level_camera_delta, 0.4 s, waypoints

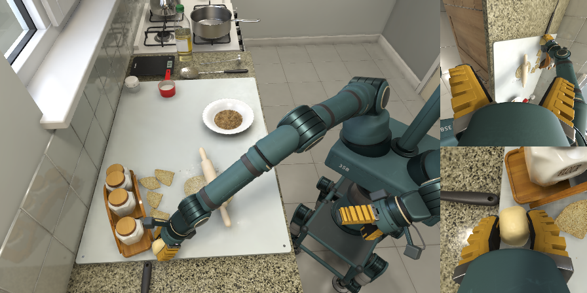R -179 823 313, -55 82 -16, -27 0 96, 40. L 306 644 289, -71 71 0, -71 -71 0, 87. Camera 847, -1 76 64, 100 1 0

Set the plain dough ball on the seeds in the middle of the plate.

R504448510500500500496 L500500500500500500501
